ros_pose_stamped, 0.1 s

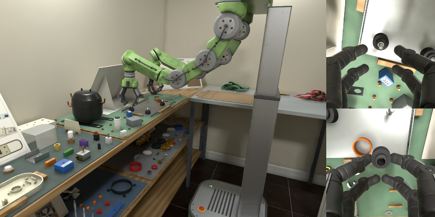R 585 -100 901, 0 -1 -100, 100 1 0, 24, tips 18 -19 147, 18 21 146, -18 9 143, -18 -9 143. L 599 200 893, 0 0 -100, -97 -26 0, 40, tips 18 28 147, 18 -28 147, -18 -28 147, -18 28 147. Base. Camera -93 1272 1248, 39 -87 -29, -91 -42 2
right_pose: {position: {x: 0.5846, y: -0.1002, z: 0.9013}, orientation: {x: 0.705, y: 0.709, z: -0.003, w: 0.001}}
right_gripper: {position: 0.0244}
right_thumb: {thumb_x: 0.0184, thumb_y: -0.0191, thumb_z: 0.1466}
right_index: {index_x: 0.0184, index_y: 0.0214, index_z: 0.1464}
right_middle: {middle_x: -0.0184, middle_y: 0.0088, middle_z: 0.1427}
right_ring: {ring_x: -0.0184, ring_y: -0.0086, ring_z: 0.1426}
left_pose: {position: {x: 0.5987, y: 0.2002, z: 0.8929}, orientation: {x: -0.793, y: 0.610, z: 0.001, w: 0.001}}
left_gripper: {position: 0.0403}
left_thumb: {thumb_x: 0.0182, thumb_y: 0.0281, thumb_z: 0.1468}
left_index: {index_x: 0.0184, index_y: -0.0282, index_z: 0.1469}
left_middle: {middle_x: -0.0184, middle_y: -0.0278, middle_z: 0.1468}
left_ring: {ring_x: -0.0184, ring_y: 0.0278, ring_z: 0.1469}
base: {forward: 0.0000, left: 0.0000, turn_left: 0.000}

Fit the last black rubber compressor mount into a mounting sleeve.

right_pose: {position: {x: 0.5948, y: -0.0544, z: 0.9042}, orientation: {x: 0.770, y: 0.639, z: 0.000, w: -0.002}}
right_gripper: {position: 0.0095}
right_thumb: {thumb_x: 0.0184, thumb_y: -0.0098, thumb_z: 0.1435}
right_index: {index_x: 0.0184, index_y: 0.0080, index_z: 0.1424}
right_middle: {middle_x: -0.0184, middle_y: 0.0087, middle_z: 0.1427}
right_ring: {ring_x: -0.0184, ring_y: -0.0085, ring_z: 0.1426}
left_pose: {position: {x: 0.5990, y: 0.2005, z: 0.8928}, orientation: {x: -0.793, y: 0.610, z: 0.001, w: 0.000}}
left_thumb: {thumb_x: 0.0182, thumb_y: 0.0283, thumb_z: 0.1468}
left_index: {index_x: 0.0184, index_y: -0.0284, index_z: 0.1468}
left_middle: {middle_x: -0.0184, middle_y: -0.0272, middle_z: 0.1462}
left_ring: {ring_x: -0.0184, ring_y: 0.0281, ring_z: 0.1469}
base: {forward: 0.0000, left: -0.0001, turn_left: 0.000}
